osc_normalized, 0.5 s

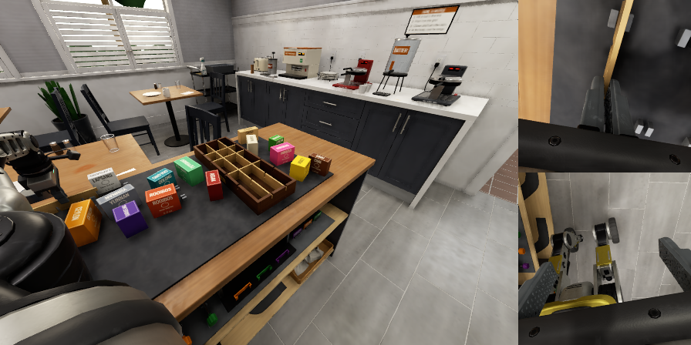R 291 -178 266, 0 0 -100, 0 -100 0, 110. L 101 825 52, 1 15 -99, -24 -96 -15, 4. Base. Head 35 35. Camera 112 51 470, 66 47 -58, 58 -82 0

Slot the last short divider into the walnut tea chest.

[0.000, 0.000, 0.000, 0.000, 0.000, 0.000, -1.00, 0.097, -0.109, 0.181, -0.075, 0.018, -0.006, 0.95, 0.000, 0.000, 0.000, 0.000, 0.000]
